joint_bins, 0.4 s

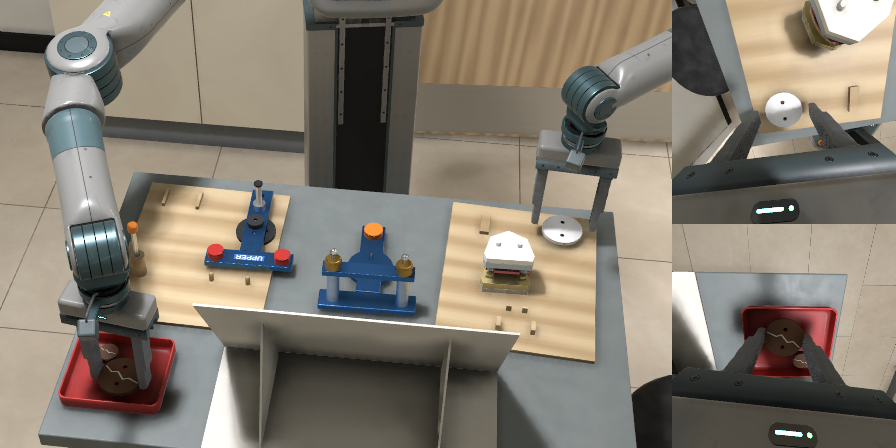R joints 78 39 -86 50 -95 81 -149, 754 -448 29, 0 0 -100, -32 -95 0, 64. L joints 85 56 -103 123 -102 77 -126, 492 280 48, 0 0 -100, -26 -97 0, 84. Torso joints 750. Base. Camera 1819 -236 1342, -72 7 -69, 8 100 1

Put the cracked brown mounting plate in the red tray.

126 126 128 124 128 125 126 109 128 128 128 128 128 128 128 168 128 128 128 128
